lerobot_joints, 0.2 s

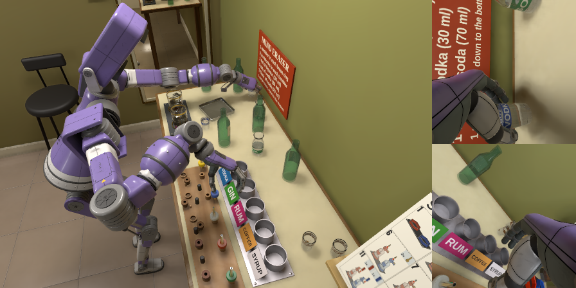R joints 131 87 -92 129 55 -91 41, 430 -418 202, -8 -42 -90, 98 -18 -1, 64, tips 15 7 124, 21 87 125, 4 86 125, -13 87 121. L joints 92 23 -46 37 37 -35 -42, 791 324 46, 43 54 -72, -78 62 0, 48, tips 15 -14 125, 23 -78 126, 6 -78 126, -10 -40 66. Torso joints 418. Base. Camera 281 -987 956, 15 71 -69, 97 -25 -4
{"right_j1.pos": 130.8, "right_j2.pos": 87.0, "right_j3.pos": -92.3, "right_j4.pos": 129.1, "right_j5.pos": 54.8, "right_j6.pos": -91.1, "right_j7.pos": 40.7, "right_grip.pos": 67, "right_thumb_x.pos": 15.3, "right_thumb_y.pos": 7.1, "right_thumb_z.pos": 124.3, "right_index_x.pos": 21.3, "right_index_y.pos": 86.5, "right_index_z.pos": 125.2, "right_middle_x.pos": 4.3, "right_middle_y.pos": 86.3, "right_middle_z.pos": 124.9, "right_ring_x.pos": -12.6, "right_ring_y.pos": 86.6, "right_ring_z.pos": 121.1, "left_j1.pos": 91.5, "left_j2.pos": 23.0, "left_j3.pos": -46.5, "left_j4.pos": 36.9, "left_j5.pos": 37.4, "left_j6.pos": -34.9, "left_j7.pos": -42.1, "left_grip.pos": 50, "left_thumb_x.pos": 14.9, "left_thumb_y.pos": -14.4, "left_thumb_z.pos": 124.7, "left_index_x.pos": 23.4, "left_index_y.pos": -78.0, "left_index_z.pos": 125.6, "left_middle_x.pos": 6.4, "left_middle_y.pos": -77.7, "left_middle_z.pos": 125.5, "left_ring_x.pos": -9.9, "left_ring_y.pos": -40.0, "left_ring_z.pos": 65.8, "t1.pos": 417.8, "forward.pos": 0.0, "left.pos": 0.0, "turn_left.pos": 0.0}

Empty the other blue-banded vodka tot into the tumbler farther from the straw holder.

{"right_j1.pos": 130.8, "right_j2.pos": 87.0, "right_j3.pos": -92.3, "right_j4.pos": 129.1, "right_j5.pos": 54.8, "right_j6.pos": -91.1, "right_j7.pos": 40.7, "right_grip.pos": 67, "right_thumb_x.pos": 15.8, "right_thumb_y.pos": 7.2, "right_thumb_z.pos": 124.3, "right_index_x.pos": 21.2, "right_index_y.pos": 86.8, "right_index_z.pos": 124.9, "right_middle_x.pos": 4.3, "right_middle_y.pos": 86.3, "right_middle_z.pos": 124.9, "right_ring_x.pos": -12.5, "right_ring_y.pos": 86.7, "right_ring_z.pos": 121.2, "left_j1.pos": 91.5, "left_j2.pos": 22.8, "left_j3.pos": -46.5, "left_j4.pos": 36.4, "left_j5.pos": 37.5, "left_j6.pos": -34.6, "left_j7.pos": -42.3, "left_grip.pos": 42, "left_thumb_x.pos": 14.8, "left_thumb_y.pos": -18.4, "left_thumb_z.pos": 124.7, "left_index_x.pos": 23.4, "left_index_y.pos": -73.0, "left_index_z.pos": 125.6, "left_middle_x.pos": 6.4, "left_middle_y.pos": -72.7, "left_middle_z.pos": 125.5, "left_ring_x.pos": -9.9, "left_ring_y.pos": -40.2, "left_ring_z.pos": 65.4, "t1.pos": 417.8, "forward.pos": 0.0, "left.pos": 0.0, "turn_left.pos": 0.0}
